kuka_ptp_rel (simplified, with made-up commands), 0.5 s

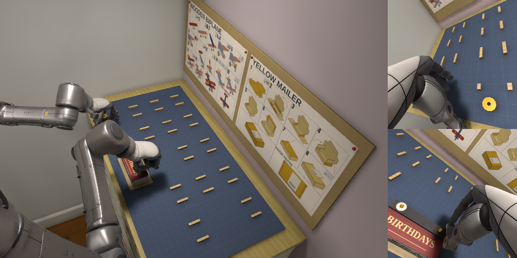R joints 22 17 -63 113 -10 -99 76, 492 -23 79, 0 0 -100, 99 -15 0, 2, tips 18 38 122, 18 65 124, 7 48 73, -11 45 64. L joints 0 30 -38 121 -11 -88 69, 472 260 49, 0 0 -100, -90 -43 0, 81, tips 10 2 135, 22 -108 136, 5 -84 132, -11 -43 71. Torso joints 897. Base. Camera 223 -576 868, 45 55 -70, 81 -58 7

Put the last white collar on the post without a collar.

R: PTP_REL {A1 0.03, A2 -0.33, A3 -0.17, A4 -0.12, A5 -0.16, A6 -0.22, A7 0.06}
R: GRIP(0.0)
L: GRIP(96.6)
L: SET_thumb({thumb_x 0.4, thumb_y -1.4, thumb_z 0.0})
L: SET_index({index_x 0.9, index_y 1.5, index_z -0.1})
L: SET_middle({middle_x 0.1, middle_y 1.2, middle_z 0.4})
